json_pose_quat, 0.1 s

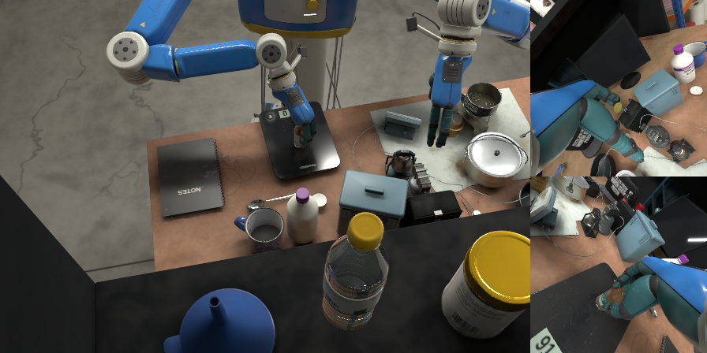R 405 46 72, 0 0 -100, 79 61 0, 31, tips 15 24 124, 21 69 126, 4 71 125. L 497 321 278, 0 0 -100, -100 0 0, 96, tips 15 12 123, 21 -106 124, 4 -106 125. Base. Camera 1205 123 1154, -52 -11 -85, -14 99 -5
{"right": {"position": [0.405, 0.046, 0.072], "rotation": [0.000, 0.439, 0.898, -0.001], "gripper": 0.031, "thumb": [0.015, 0.024, 0.124], "index": [0.021, 0.069, 0.126], "middle": [0.004, 0.071, 0.125]}, "left": {"position": [0.497, 0.321, 0.278], "rotation": [0.002, 0.707, -0.707, 0.000], "gripper": 0.096, "thumb": [0.015, 0.012, 0.123], "index": [0.021, -0.106, 0.124], "middle": [0.004, -0.106, 0.125]}, "base": [0.000, 0.000, 0.000]}

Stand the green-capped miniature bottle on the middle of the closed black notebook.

{"right": {"position": [0.405, 0.046, 0.073], "gripper": 0.024, "thumb": [0.015, 0.027, 0.124], "index": [0.021, 0.063, 0.126], "middle": [0.004, 0.066, 0.125]}}
